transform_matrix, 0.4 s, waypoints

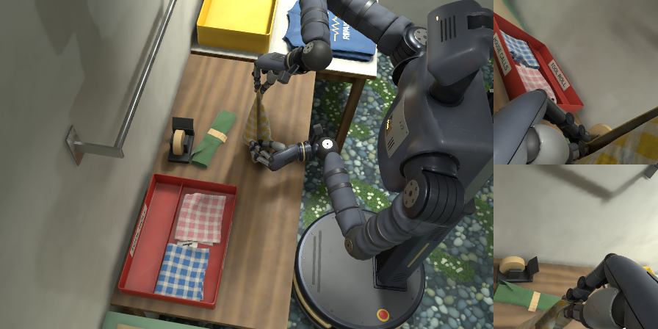R 471 -134 1108, 19 4 -98, 82 -56 14, 0, tips 14 40 126, 24 49 125, 8 51 127, -10 43 56, -22 42 51. L 475 -82 903, 90 -42 -9, -42 -91 0, 0, tips 14 -37 125, 24 -47 125, 7 -50 126, -10 -41 57, -22 -41 52. Base. Camera 445 766 2099, 3 -54 -84, -99 -11 3
right matrix: 0.542 0.818 0.193 0.471 0.828 -0.559 0.042 -0.134 0.143 0.137 -0.980 1.108; gripper: 0.000; thumb: 0.014 0.040 0.126; index: 0.024 0.049 0.125; middle: 0.008 0.051 0.127; ring: -0.010 0.043 0.056; little: -0.022 0.042 0.051
left matrix: 0.080 -0.422 0.903 0.475 -0.034 -0.907 -0.421 -0.082 0.996 0.003 -0.087 0.903; gripper: 0.000; thumb: 0.014 -0.037 0.125; index: 0.024 -0.047 0.125; middle: 0.007 -0.050 0.126; ring: -0.010 -0.041 0.057; little: -0.022 -0.041 0.052
base: 0.000 0.000 0.000

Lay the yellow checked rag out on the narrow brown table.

right matrix: 0.505 0.836 0.213 0.470 0.848 -0.526 0.057 -0.142 0.160 0.152 -0.975 1.110; thumb: 0.016 0.057 0.120; index: 0.022 0.044 0.124; middle: 0.006 0.043 0.123; ring: -0.010 0.044 0.056; little: -0.021 0.042 0.051
left matrix: 0.115 -0.496 0.861 0.474 -0.094 -0.868 -0.487 -0.072 0.989 -0.025 -0.147 0.913; thumb: 0.016 -0.054 0.120; index: 0.022 -0.042 0.123; middle: 0.006 -0.042 0.122; little: -0.021 -0.041 0.052
